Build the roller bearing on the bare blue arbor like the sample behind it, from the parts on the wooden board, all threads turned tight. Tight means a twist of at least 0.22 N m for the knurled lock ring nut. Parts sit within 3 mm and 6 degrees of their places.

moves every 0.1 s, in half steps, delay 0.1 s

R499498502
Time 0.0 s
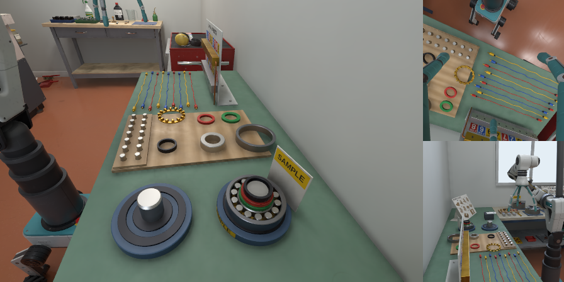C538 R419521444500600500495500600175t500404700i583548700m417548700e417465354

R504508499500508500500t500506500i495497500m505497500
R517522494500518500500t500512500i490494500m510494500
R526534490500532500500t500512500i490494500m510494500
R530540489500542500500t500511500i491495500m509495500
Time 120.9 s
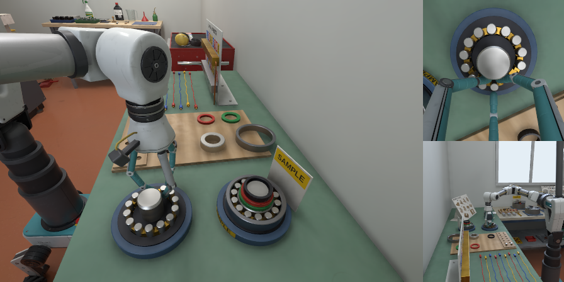C538 R474593322500600500436500577020t500489699i510506699m477514699e405510263

R467440576500496500500
R454464614500494500500
R448482632500492500500
R443492639500490500500e548480554
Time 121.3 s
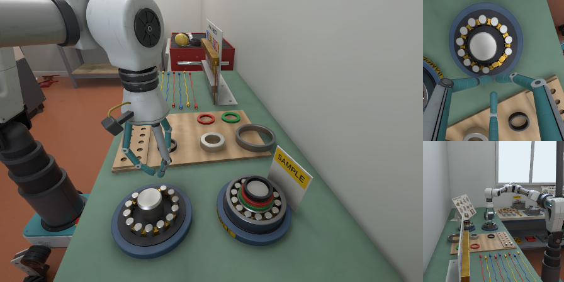C538 R471583331500600500435500576020t500489699i510506699m477514699e407505266

R441498640500490502500e549478560
R442498642500490502500e551474568
R442498642500490502500
R442498642500490500500
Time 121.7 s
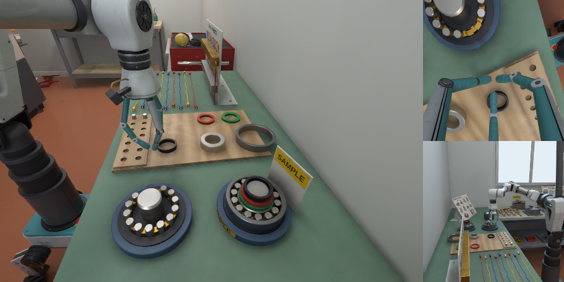C538 R462583354500600500431500572020t500489699i510506699m477514699e415501276

R440498642502490500500e553482590
R442498642502490500500
R441496640502490500500
R441498640502492500500
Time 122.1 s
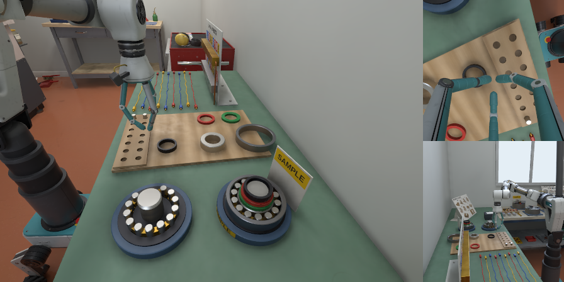C538 R453583377500600500427500568020t500489699i510506699m477514699e424497291

R441500640500492500500e539486612
R441510640500490502500e536494617
R444522633500490502500e533504620
R454548608502492500500
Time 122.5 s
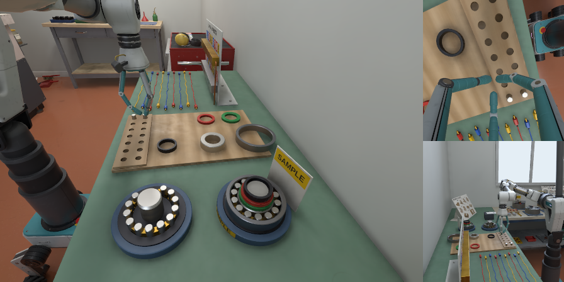C538 R443583399500600499423501564020t500489699i510506699m477514699e431494310

R467568578502494500500
R481572542
R490560519e511530520
R497536505e505518505
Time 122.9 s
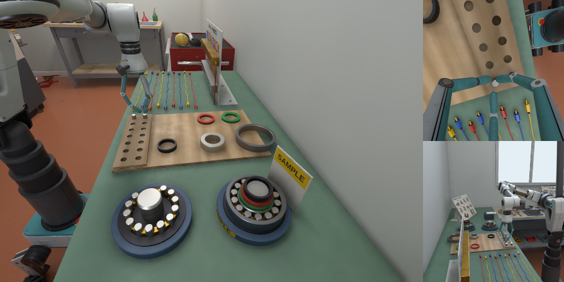C538 R437592414500600500421500561020t500489699i510506699m477514699e436499325

hold
R499504502
hold
hold
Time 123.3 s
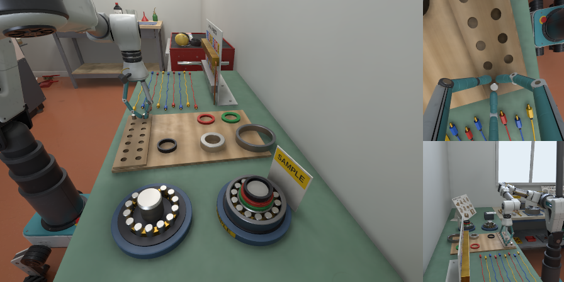C538 R437597415500600500421500561020t500489699i510506699m477514699e436501326

hold
R498498500t500505500i496497500m506496500
hold
hold
Rt500501500
